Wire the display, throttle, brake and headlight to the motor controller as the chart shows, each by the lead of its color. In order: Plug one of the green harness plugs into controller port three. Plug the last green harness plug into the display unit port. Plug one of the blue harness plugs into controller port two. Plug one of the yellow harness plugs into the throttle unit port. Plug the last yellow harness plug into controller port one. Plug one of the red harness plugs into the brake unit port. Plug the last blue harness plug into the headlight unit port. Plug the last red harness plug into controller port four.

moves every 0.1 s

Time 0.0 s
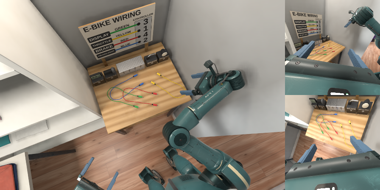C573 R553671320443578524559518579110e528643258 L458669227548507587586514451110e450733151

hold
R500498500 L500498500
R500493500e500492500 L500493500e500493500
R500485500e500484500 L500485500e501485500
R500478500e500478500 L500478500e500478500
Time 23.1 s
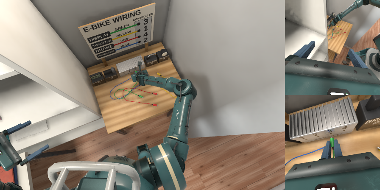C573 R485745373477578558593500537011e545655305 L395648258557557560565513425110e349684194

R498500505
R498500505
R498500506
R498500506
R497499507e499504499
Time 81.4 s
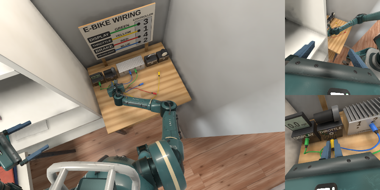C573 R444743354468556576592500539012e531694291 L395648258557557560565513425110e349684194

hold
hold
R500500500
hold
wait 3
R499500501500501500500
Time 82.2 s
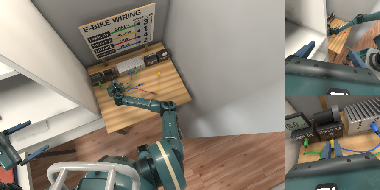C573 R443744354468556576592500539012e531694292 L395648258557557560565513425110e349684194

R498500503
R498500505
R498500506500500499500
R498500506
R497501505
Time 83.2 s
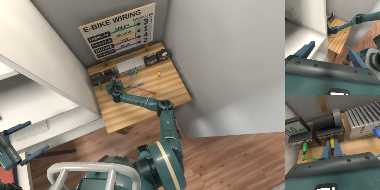C573 R441744359469557576592499538012e526693293 L395648258557557560565513425110e349684194

R497500507501500500500
R496500508
R496500509
R496500510
R500501501500500500500
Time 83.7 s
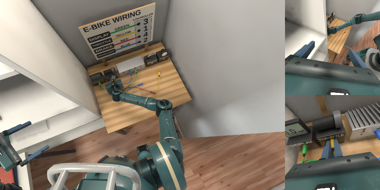C573 R441744360470557576593498538012e525692293 L395648257557557560565514425110e349684194

hold
hold
R499500501
hold
hold
hold
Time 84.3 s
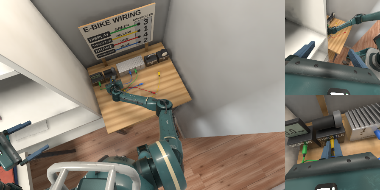C573 R441744360470557576593498538012e525692293 L395648258557557560565513425110e349684194

R500500500501500501500
R500500499
hold
hold
R500500499500500500520
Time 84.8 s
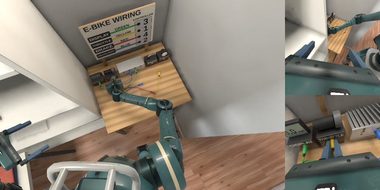C573 R441744360469556577593499538012e525693293 L395648258557557560565513425110e349684194

hold
hold
hold
hold
hold
R500498500
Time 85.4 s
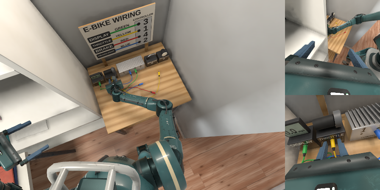C573 R441744360469556577593499538032e525693293 L395648258557557560565513425110e349684194

R502485496
R504471492
R506463485
R508463480
R509469478
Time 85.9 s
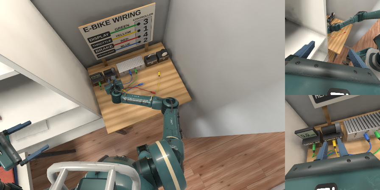C573 R443730354469556577593499538032e532689295 L395648258557557560565513425110e349684194

R509479480
R505490488
R502497496
hold
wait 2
R501501501
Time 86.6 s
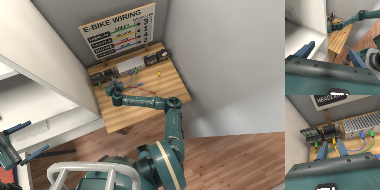C573 R446724349469556577593499538032e536688295 L395648258557557560565513425110e349684194

R505501504500499499500e504493504
R511503508501499498500e509485507
R519503514501499497500e513478510
R528505519501500496500e518473510
R538506523500501496500e522469509
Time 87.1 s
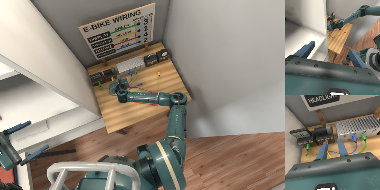C573 R453726354471556577592494539032e542680298 L395648258557557560565513425110e349684194

R549507526499503496500e526464507
R561506528497505496500e529462504
R570505528496508497500e531461500
R576504526496510498500e531462496
R579503522496512500500e532465491
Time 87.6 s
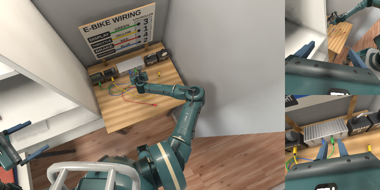C573 R486729368483561577595491528032e557660299 L395648258557557560565513425110e349684194

R578502516495513502500e530470488
R573501510495513503500e528474486
R563501505495512503500e522482487
R551502501496511503500e518487488
R537502500497508503500e513489491
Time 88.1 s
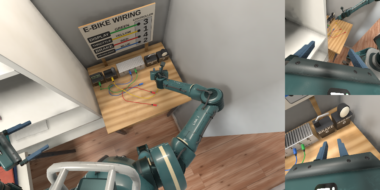C573 R524730372497567574600498506032e570648292 L395648258557557560565513425110e349684194

R523502499498505502500
R510500500
hold
hold
R499513503500501500500e495510503
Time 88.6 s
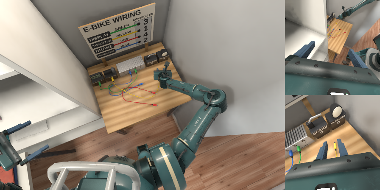C573 R528730372498568573600500503032e572647291 L395648258557557560565513425110e349684194

R499526505500502500500e491518506
R500535505e486521509
R500534505500501499500
R500529504500502499500
R499524502
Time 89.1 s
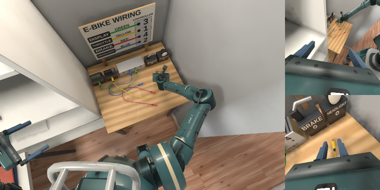C573 R528745375501568573600499500032e565657295 L395648258557557560565513425110e349684194

R499518501
R500515500
R500510500
R500506500
hold
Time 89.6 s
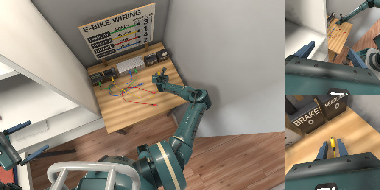C573 R528752375501568573600499500031e562661296 L395648258557557560565513425110e349684194

hold
R500501500500500500468
hold
R501501500
hold
hold
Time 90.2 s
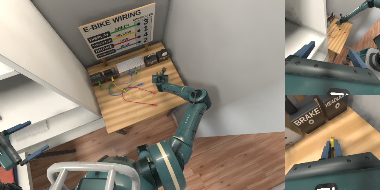C573 R527752375501568573600499500012e562661296 L395648258557557560565513425110e349684194

hold
hold
hold
R499487500500499500500
R496473499500497500500
R482466495500495500500
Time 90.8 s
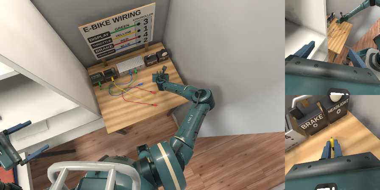C573 R526745374499568573600499502011e565658295 L395648258557557560565513425110e349684194

R469470490500493500500
R457479487500492500500
R452489485500491500500e487495509
R449496484500491501500e481497512
R448499483500491501500e480502511
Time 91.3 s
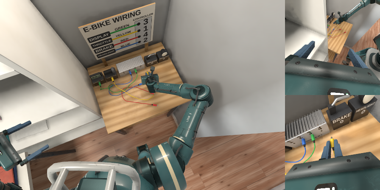C573 R503738367488568572598499517011e561653298 L395648258557557560565513425110e349684194

R448500483500491500500e476504512
R448500483500491500500
R448501484500492500500
R449503486500492500500
R453507493500492501500
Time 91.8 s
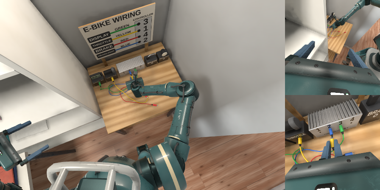C573 R478738360478568570595499531011e547656304 L395648258557557560565513425110e349684194

R460510500500493501500
R473513507500495500500
R485513511
R495508509
hold
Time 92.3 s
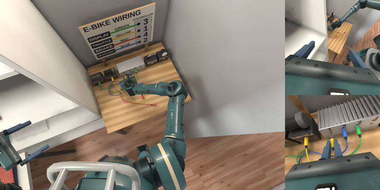C573 R465744363473568568593499538011e536661306 L395648258557557560565513425110e349684194

hold
hold
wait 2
R499500501
R499500504
R498500505
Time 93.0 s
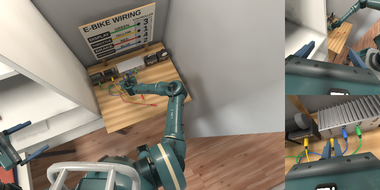C573 R465744364473568568593499538011e536661306 L395648258557557560565513425110e349684194

R498500506500499500500
R498500505
R498500505
R498500505
R497500505
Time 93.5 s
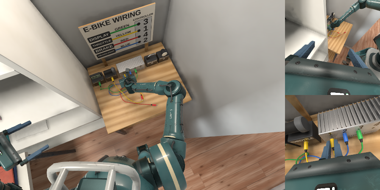C573 R464744367472568568592499539011e534661307 L395648258557557560565513425110e349684194

R497500506
R497500506
R497500507
R497500508
R496500509
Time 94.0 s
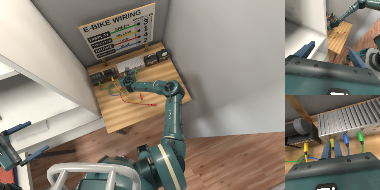C573 R464744369472568567592499538011e532661307 L395648257557557560565514425110e349684194

R496500510
R496500510
R500500501500500500500
hold
hold
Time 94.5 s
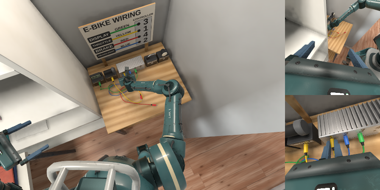C573 R463744369473569567592499538011e532660307 L395648258557557560565513425110e349684194

hold
hold
hold
R500500500501500501500
R500500499
hold
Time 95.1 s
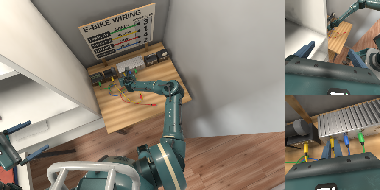C573 R463744369472568568592500538011e532661307 L395648258557557560565513425110e349684194

hold
R501500499500500500521
hold
hold
hold
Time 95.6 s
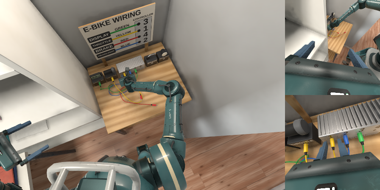C573 R464744369472568568592500539032e533661307 L395648258557557560565513425110e349684194

R500498499
R503487493500503500500
R508476487500507500500
R514475481499515499500
R518480477498523499500
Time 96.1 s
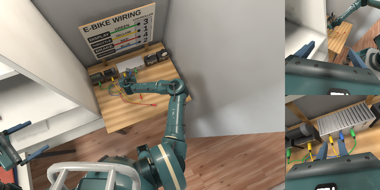C573 R468735362483569571597500524032e537657307 L395648258557557560565513425110e349684194

R521487474498527499500
R523492474498528499500
R525497473498529500500
R525499473498529500500e492503501
R525500474498529500500
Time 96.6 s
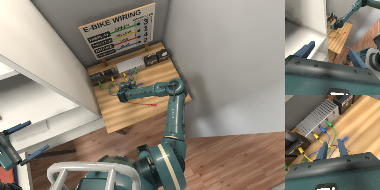C573 R480732349518571568596500474032e536657307 L395648258557557560565513425110e349684194

R525500474498529500500
R525501473498529500500
R525501473498529500500
R525500474498529501500
R526500474498529501500
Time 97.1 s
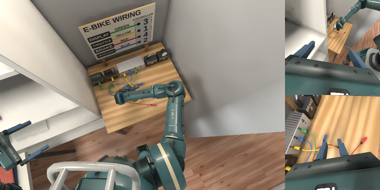C573 R492732336546573550574500433032e535661306 L395648258557557560565513425110e349684194

R526501474498529501500
R525502475499528501500e507502498
R525504475499528501500e506494500
R525506475499528501500e506490501
R524510475499529502500e508492500
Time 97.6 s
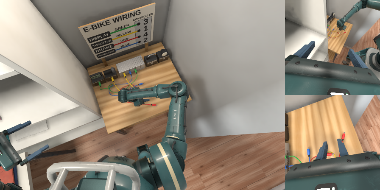C573 R506734321563576517526500403032e539661306 L395648258557557560565513425110e349684194

R522514477499528502500e510498498
R518520481499525502500e510507496
R514523485500520501500
R508515492500512501500
hold
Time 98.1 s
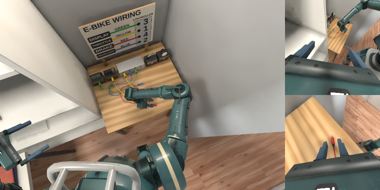C573 R513743313562578494491500400032e543664304 L395648258557557560565513425110e349684194

R500500500500500500500
hold
R500498500500500499500
R500488500499500496500
R500480501499501491500e486490506
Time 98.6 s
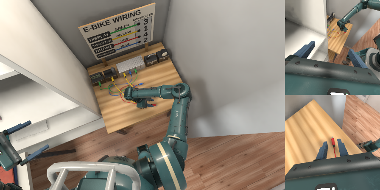C573 R514740313566575494491500400032e543663304 L395648258557557560565513425110e349684194

R501494501499501485500e472497507
R502513502499502483500e464511504
R501516501499501488500e472514501
hold
hold
